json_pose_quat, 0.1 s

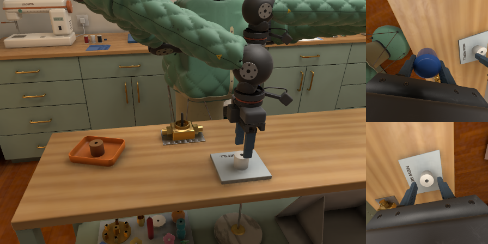R 779 -180 74, 0 -1 -100, 99 -10 0, 52. L 581 -73 162, 0 0 -100, 79 -61 0, 56. Base. Camera 1342 -480 478, -85 22 -47, 25 97 -1
{"right": {"position": [0.779, -0.180, 0.074], "rotation": [0.002, 0.742, 0.670, -0.001], "gripper": 0.052}, "left": {"position": [0.581, -0.073, 0.162], "rotation": [0.000, 0.898, 0.439, -0.001], "gripper": 0.056}, "base": [0.000, 0.000, 0.000]}

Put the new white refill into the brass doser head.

{"right": {"position": [0.779, -0.182, 0.049], "rotation": [0.003, 0.742, 0.670, -0.001], "gripper": 0.045}, "left": {"position": [0.582, -0.073, 0.162], "gripper": 0.044}}
